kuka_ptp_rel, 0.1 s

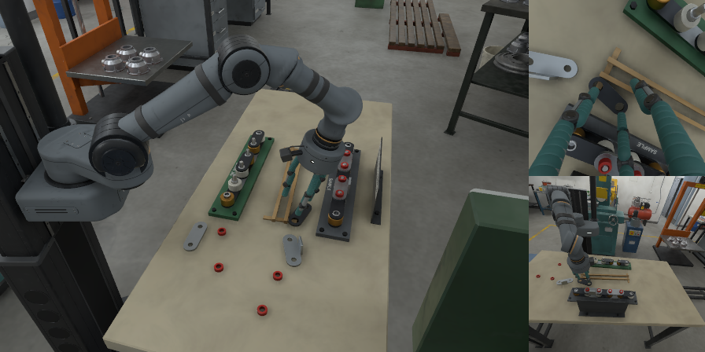R joints 28 -40 53 74 -15 80 -75, 570 48 902, -26 8 -96, -83 48 26, 62. Torso joints 774. Base. Camera 488 -710 1581, -1 78 -62, 100 0 -1

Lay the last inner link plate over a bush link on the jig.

PTP_REL {A1 0.36, A2 -0.50, A3 0.19, A4 0.56, A5 0.50, A6 -1.18, A7 0.42}
